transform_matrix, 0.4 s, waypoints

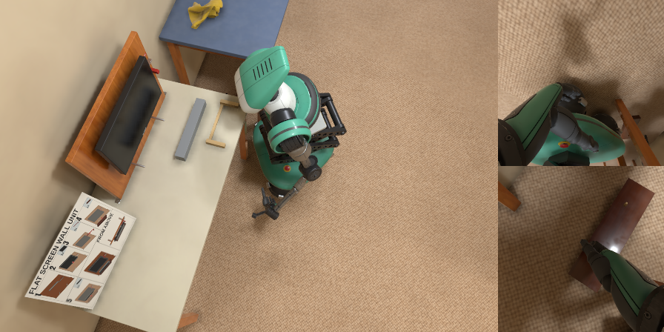R 315 -413 114, 54 39 -75, -32 -73 -61, 30, tips 55 103 75, 26 143 97, 4 153 102, -17 145 97, -39 120 88. L 272 263 279, -6 -96 -27, 10 -27 96, 96, tips 15 12 123, 21 -106 124, 4 -106 125, -13 -106 122, -28 -104 102. Base. Camera 497 816 2302, -9 -35 -93, -96 28 -2
right matrix: 0.778 -0.317 0.542 0.315 -0.566 -0.727 0.388 -0.413 0.271 -0.609 -0.746 0.114; gripper: 0.030; thumb: 0.055 0.103 0.075; index: 0.026 0.143 0.097; middle: 0.004 0.153 0.102; ring: -0.017 0.145 0.097; little: -0.039 0.120 0.088
left matrix: 0.993 0.102 -0.065 0.272 -0.035 -0.273 -0.961 0.263 -0.116 0.957 -0.268 0.279; gripper: 0.096; thumb: 0.015 0.012 0.123; index: 0.021 -0.106 0.124; middle: 0.004 -0.106 0.125; ring: -0.013 -0.106 0.122; little: -0.028 -0.104 0.102
base: 0.000 0.000 0.000

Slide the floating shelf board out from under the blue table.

right matrix: 0.892 -0.194 0.408 0.295 -0.390 -0.788 0.476 -0.403 0.230 -0.584 -0.779 0.101; thumb: 0.056 0.104 0.075; index: 0.027 0.143 0.097; little: -0.039 0.123 0.085
left thumb: 0.016 0.013 0.123; index: 0.021 -0.105 0.124; little: -0.028 -0.105 0.102
